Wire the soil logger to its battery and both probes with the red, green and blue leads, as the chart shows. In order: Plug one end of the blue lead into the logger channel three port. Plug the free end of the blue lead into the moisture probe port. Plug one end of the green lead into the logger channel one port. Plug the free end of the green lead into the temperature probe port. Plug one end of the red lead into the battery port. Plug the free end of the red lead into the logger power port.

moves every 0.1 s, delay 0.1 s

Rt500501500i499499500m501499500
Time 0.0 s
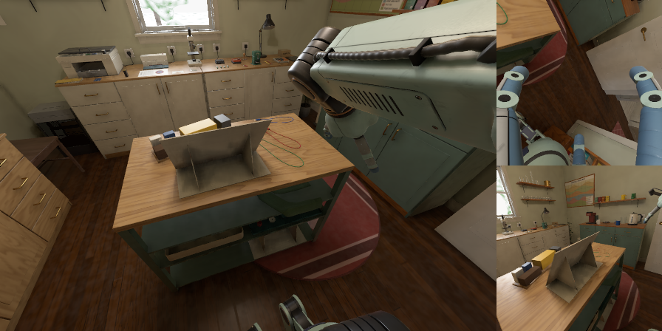C542 R569560343566568532567465434142t500418647i571541647m429541647e545510239

Rt500503500i494497501m506497501
Rt500522506i478487506m522487506
Rt500533507i478487505m522487505
Rt500533505i478487503m522487503
Rt500537499i478487501m522487501
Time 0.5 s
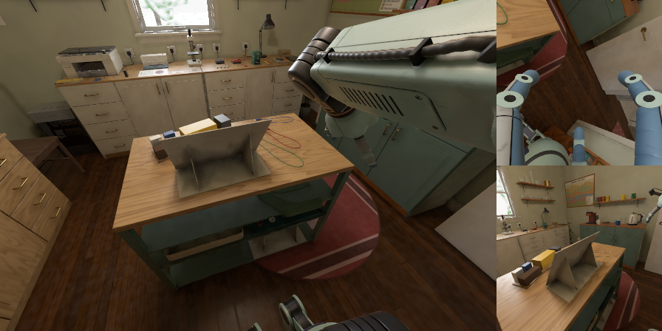C542 R569560343566568532567465434100t500444653i551529652m449529652e545510239

Rt500539492i478487499m522487499
Rt500538486i478488497m522488497
Rt500536480i479489495m521489495
Rt500531475i483490495m517490495
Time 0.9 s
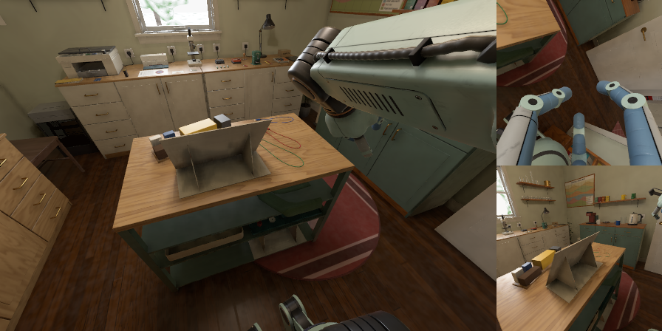C542 R569560343566568532567465434030t500491643i526515650m474515650e545510239

Rt500526475
Rt500520478
Rt500514483
Rt500507486i499500500m501500500
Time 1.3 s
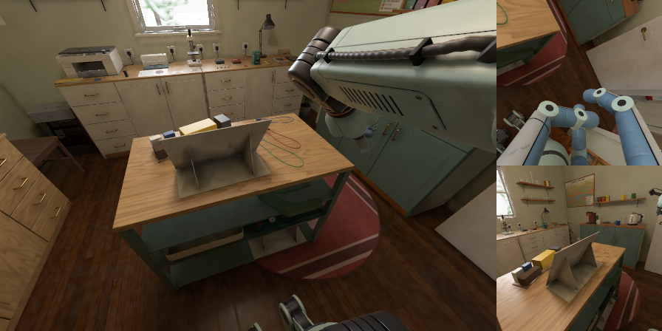C542 R569560343566568532567465434019t500524614i512507646m488507646e545510239

hold
Rt500500495 B500499501
Rt500499495 B499497502
B498495503
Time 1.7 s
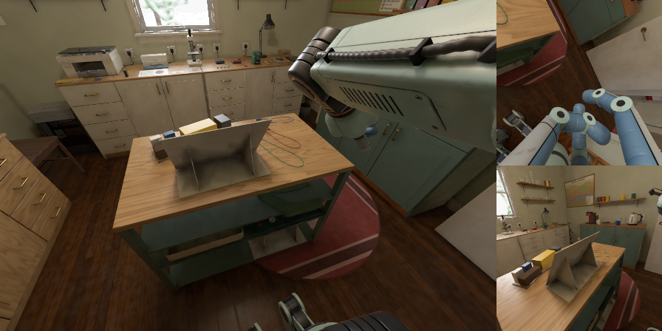C542 R569560343566568532567465434021t500528603i512507647m488507647e545510239

B498493504
B498492506
B497491507
Rt500500501 B496490507
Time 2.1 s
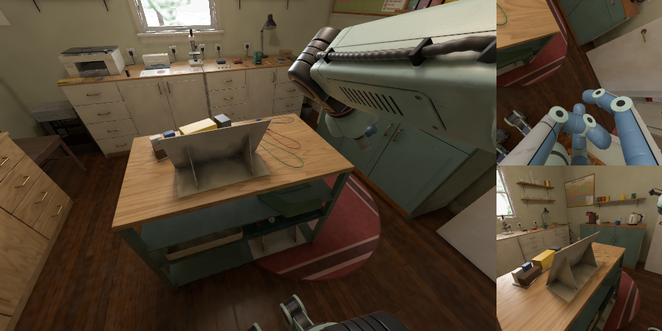C542 R569560343566568532567465434021t500527599i512507647m488507647e545510239

B496488508
Rt500500501 B496486510
Rt500501501 B496485511
Rt500501502 B495484511
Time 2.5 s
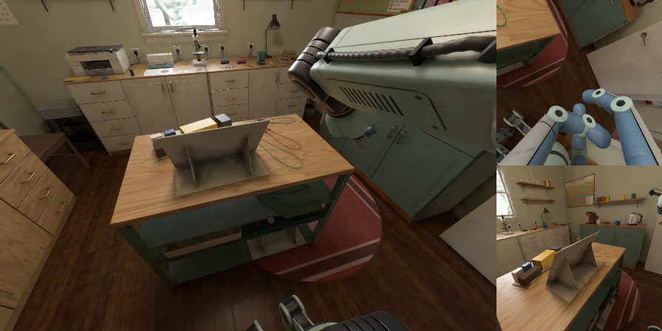C542 R569560343566568532567465434021t500528600i512507647m488507647e546510239

B494482512
B494481513
B494479515
B493478515
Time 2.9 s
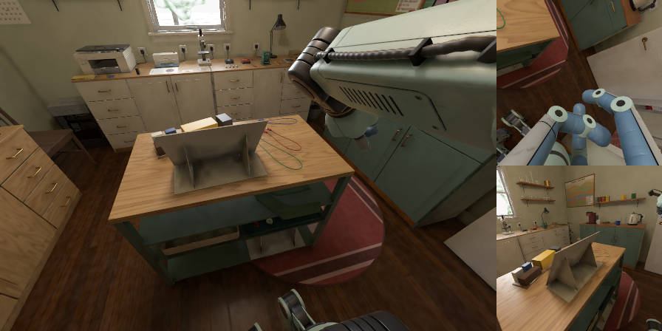C542 R569560343566568532567465434021t500529602i512507647m488507647e546510239

B493477516
Rt500500499 B493476517
B492474518
B492473519
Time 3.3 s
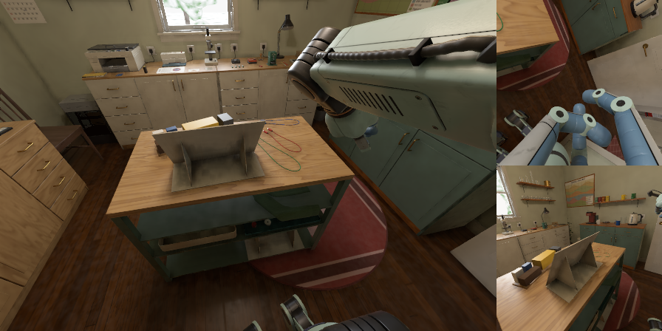C542 R569560343566568532567465434021t500529602i512507647m488507647e547510239

Rt500500501 B491472519
B491471520
B491470521
B491469522
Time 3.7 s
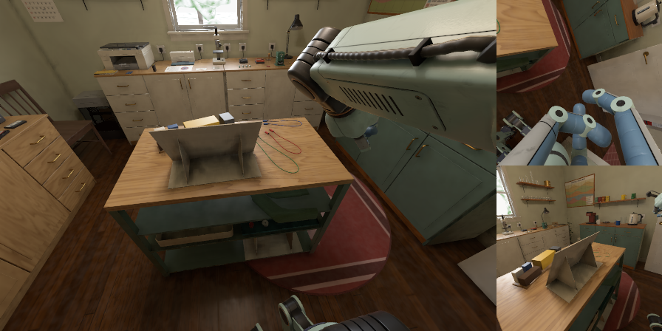C542 R569560343566568532567465434021t500529602i512507647m488507647e547510239

B490468522
B490467523
B490466524
Rt500500499 B490465525
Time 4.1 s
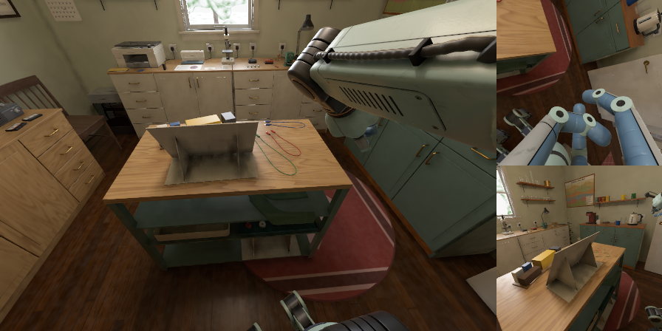C542 R569560343566568532567465434021t500529602i512507647m488507647e547510239

B489464525
B489463525
Rt500500501 B489462526
B489462526
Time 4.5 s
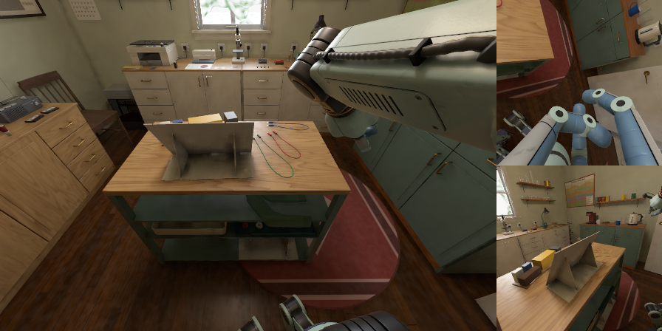C542 R569560343566568532567465434021t500529601i512507647m488507647e547510239

B489462527
B489462527
B488460527
B488460527
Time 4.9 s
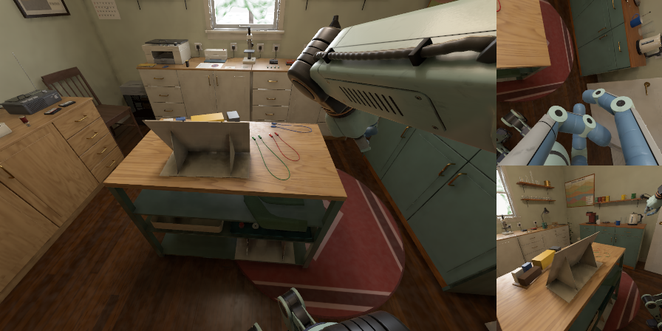C542 R569560343566568532567465434021t500529603i512507647m488507647e547510239

B488459528
Rt500500499 B488459529
B488459529
B488459529
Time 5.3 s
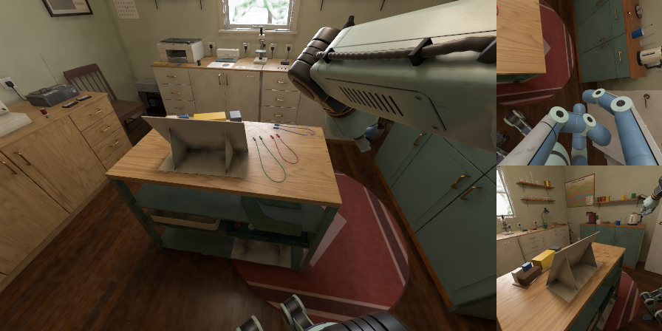C542 R569560343566568532567465434021t500529602i512507647m488507647e547510239

Rt500500501 B488459528
B488458529
B488459529
B488459529
